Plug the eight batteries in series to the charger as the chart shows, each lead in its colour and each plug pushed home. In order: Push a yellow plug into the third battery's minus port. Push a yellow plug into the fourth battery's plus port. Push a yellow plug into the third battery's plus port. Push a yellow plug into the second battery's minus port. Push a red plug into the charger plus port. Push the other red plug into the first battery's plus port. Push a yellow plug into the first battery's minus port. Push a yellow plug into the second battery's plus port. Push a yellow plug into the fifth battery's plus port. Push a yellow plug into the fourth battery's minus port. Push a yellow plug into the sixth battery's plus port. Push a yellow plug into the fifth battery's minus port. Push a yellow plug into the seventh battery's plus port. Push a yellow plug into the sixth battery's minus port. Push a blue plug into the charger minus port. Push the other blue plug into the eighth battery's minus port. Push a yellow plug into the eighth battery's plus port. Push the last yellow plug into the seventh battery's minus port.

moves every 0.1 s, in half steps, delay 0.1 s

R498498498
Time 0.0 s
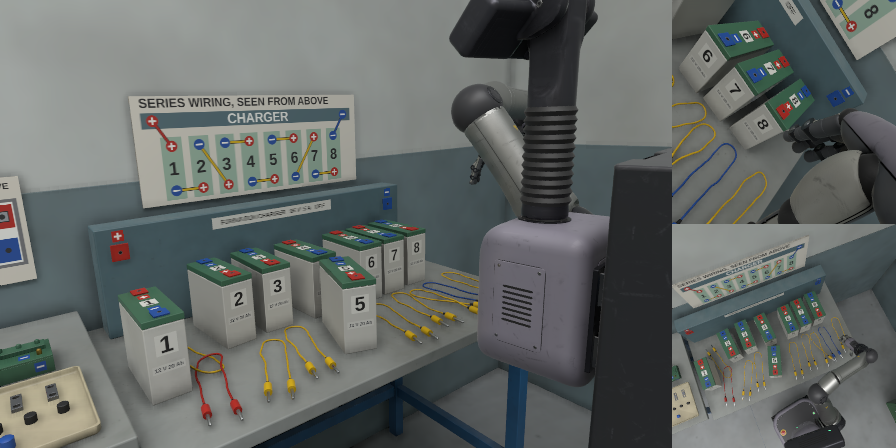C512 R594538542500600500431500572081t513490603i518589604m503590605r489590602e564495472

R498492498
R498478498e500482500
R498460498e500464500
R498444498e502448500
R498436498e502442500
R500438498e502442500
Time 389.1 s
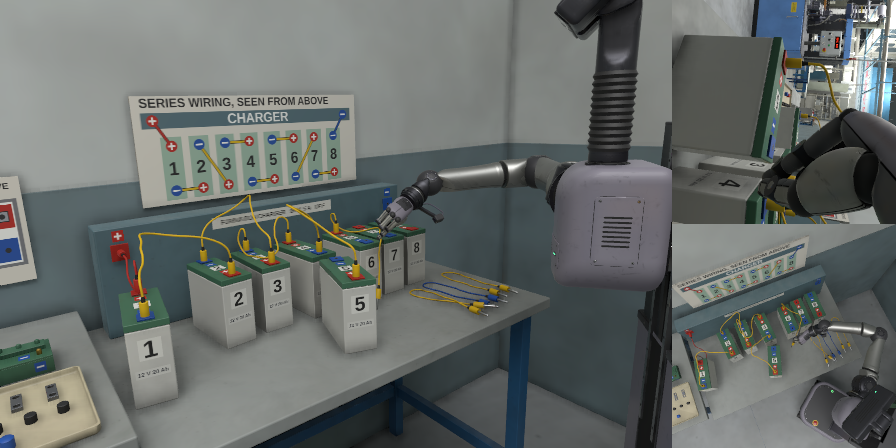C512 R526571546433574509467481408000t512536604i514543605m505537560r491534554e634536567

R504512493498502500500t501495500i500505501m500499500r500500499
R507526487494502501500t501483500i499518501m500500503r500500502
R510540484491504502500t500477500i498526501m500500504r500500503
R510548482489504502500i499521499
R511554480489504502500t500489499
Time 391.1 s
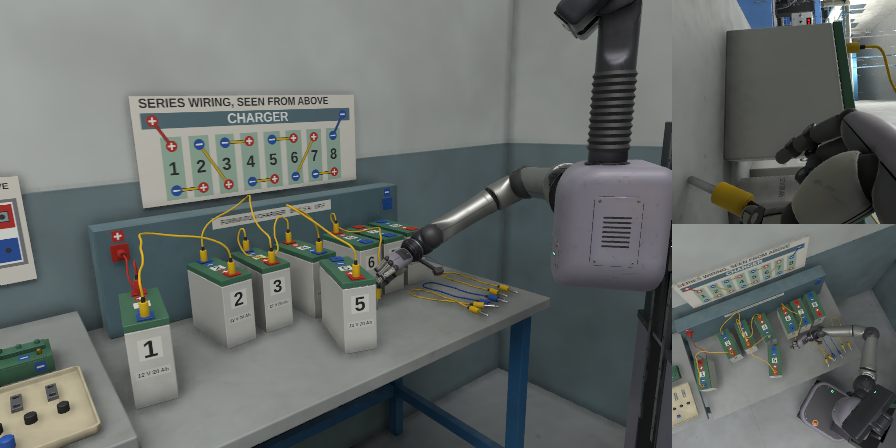C512 R524604545432573499461462416027t513512604i513566606m505537562r491534555e626543567

hold
hold
R502510502497500505500t500505500i500495499
R504522509494500509500
R505530513491500510500i500495500
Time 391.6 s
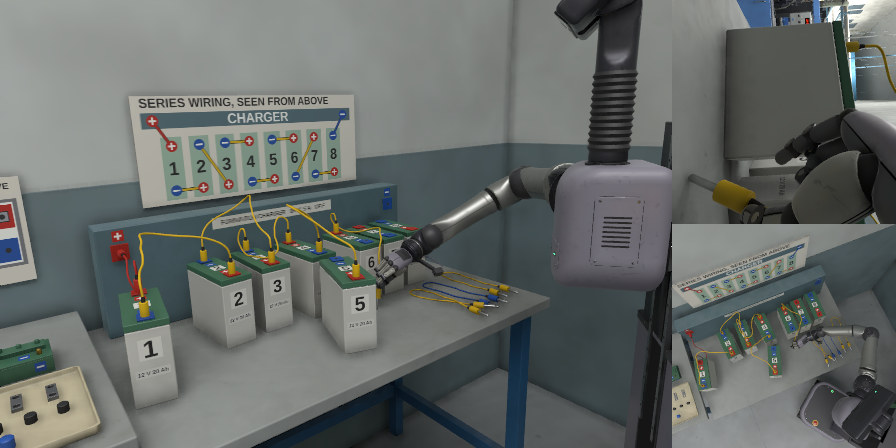C512 R524605546431573498461461416024t513514604i513564605m505537562r491534555e626543567

R503530515494500509500t500504500i500497500
R498522510496500507500i500497500
R495516503t500501500i500498500
Rt500503500i500496500
Rt501509498i501490498m500500498r500500498
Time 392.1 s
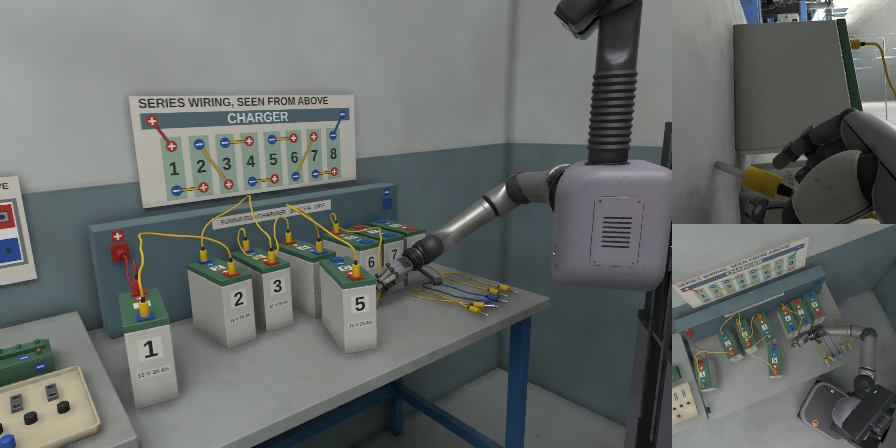C512 R524609548427569495464456418017t513519604i513560605m505537562r491534555e624547567

Rt500503500i500498500m500500499r501500500
Rt499498500i499503500m500500501r500500501
Rt499495501i499506501m500500501r500500501
hold
Rt500500501i500501500
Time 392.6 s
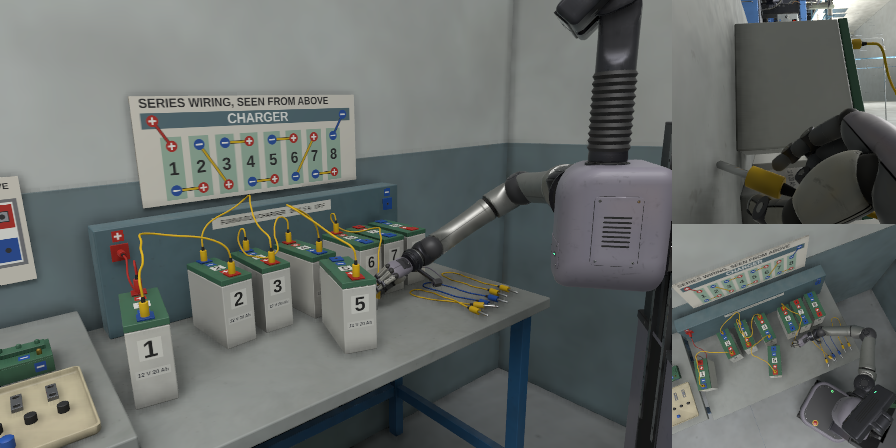C512 R524610548427569495464456418016t512519604i513559605m505536562r492534555e624547567

Rt500505500i500496500
Rt500506500
Rt500506500i500496500
Rt500505500i500496500
Rt500504500i500496500
Rt500505500i500496500
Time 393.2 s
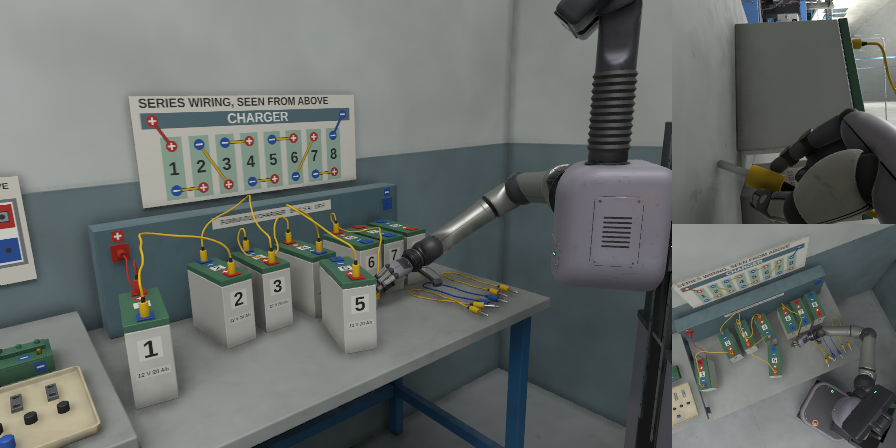C512 R524610548427569495464456418007t513526605i513554605m505536562r492534555e624547567

Rt500502500i500499500
Rt501507498i501493498m500500499r500500499
Rt501514495i502487495m500500497r500500497
Rt502518492i503482493
Rt502519493i503482493m500500497
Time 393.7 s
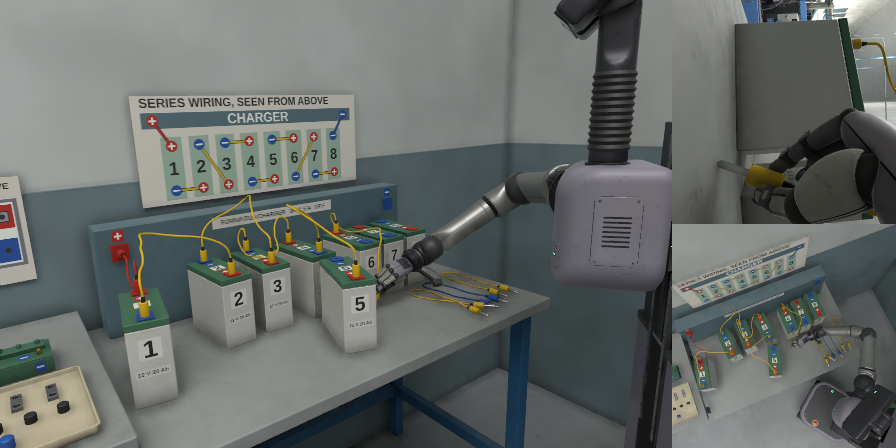C512 R524610548427569495464456418003t513529604i513552605m505537560r492534554e624547567

Rm500500497r500500498
Rt502518493r500500498
Rm500500497r500500498
hold
Rm500500497r500500498
hold
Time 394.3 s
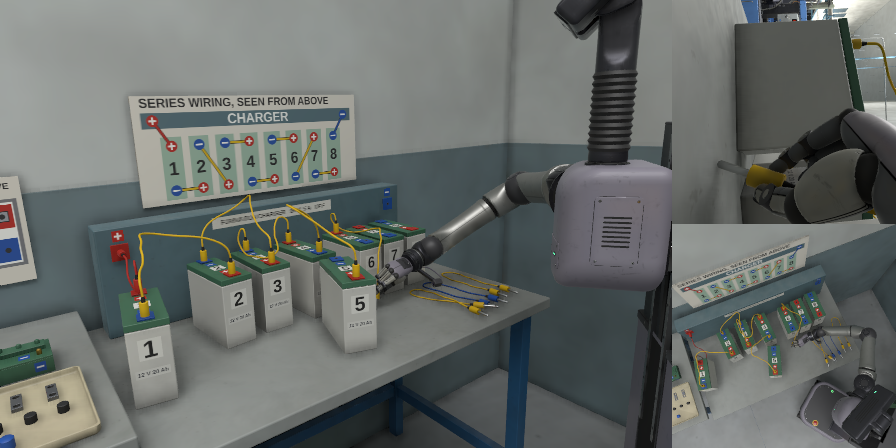C512 R524610548427569495464456418002t513530604i513552605m505537556r492534551e624547567

hold
Rm500501498r500501498
hold
R500496498
R500492498
R501484496r500501499
R504476493
